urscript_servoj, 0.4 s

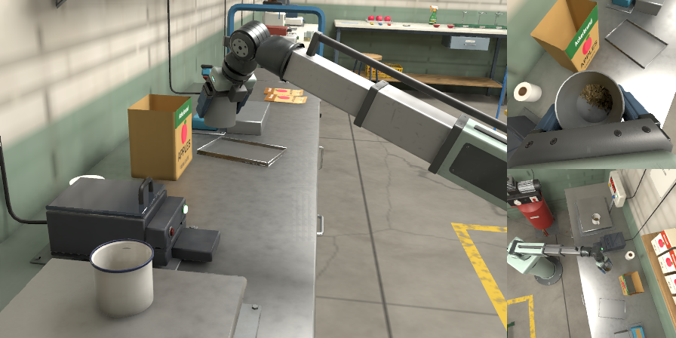R joints 66 109 136 150 -19 -76 -150, 333 -813 226, -7 -61 -79, -99 12 0, 82. Camera 1000 164 528, -58 -73 -36, -79 61 3
servoj([1.1568, 1.9056, 0.136, 0.150, -0.3239, -1.3260, -2.6225])
rq_move(32)

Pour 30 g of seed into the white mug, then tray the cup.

servoj([1.2769, 1.8770, 0.155, 0.168, -0.2862, -1.2763, -2.6853])
rq_move(59)
